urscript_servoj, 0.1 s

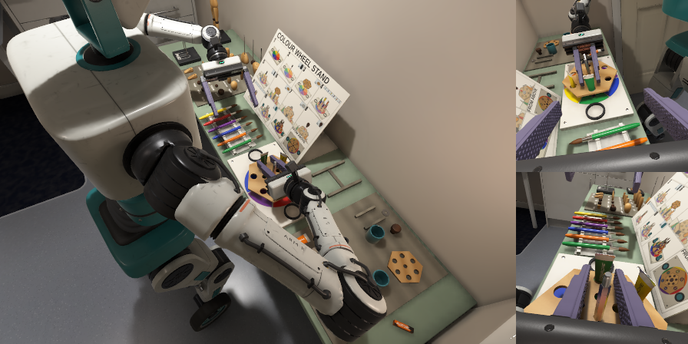R joints 44 65 -87 110 -30 22 -106, 368 -85 70, 19 89 -42, 98 -21 0, 37. L joints 60 57 -77 97 136 -64 91, 384 97 165, -25 -85 -47, -96 29 0, 128. Torso joints 374. Base. Camera -13 -482 787, 38 44 -82, 77 -63 2
servoj([0.7606, 1.1328, -1.5207, 1.9228, -0.5262, 0.3823, -1.8438]) # right
rq_move(181) # right
servoj([1.0403, 0.9943, -1.3461, 1.6998, 2.3742, -1.1194, 1.5924]) # left
rq_move(0) # left
set_torso([0.374])
set_base([0.000, 0.000, 0.0000])

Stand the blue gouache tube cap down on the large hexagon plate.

servoj([0.7731, 1.2083, -1.5036, 1.9674, -0.5171, 0.4211, -1.8330]) # right
servoj([1.0404, 0.9947, -1.3462, 1.7008, 2.3739, -1.1188, 1.5928]) # left
set_base([0.000, 0.000, 0.0003])
